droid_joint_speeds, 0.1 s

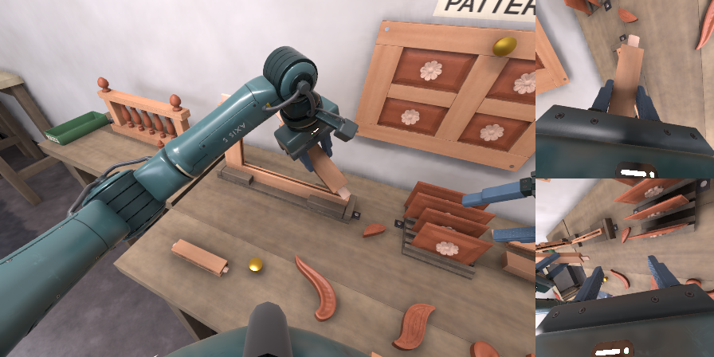R joints -18 59 43 126 -86 90 50, 356 -364 197, 43 44 -79, -35 -72 -60, 78. L joints 69 -1 -53 83 -126 95 -84, 509 -106 204, 26 -36 -90, -44 78 -44, 40. Torso joints 349. Base. Head 0 42. Camera 113 0 504, 74 0 -67, 0 -100 0

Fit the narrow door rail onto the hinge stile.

[0.00, 0.00, 0.00, 0.00, 0.00, 0.00, -0.01, 0.29, 0.27, -0.09, -0.56, 0.05, -0.41, -0.39, -0.76, 1.00, 0.000, 0.000, 0.000, 0.00, 0.00, 0.00]
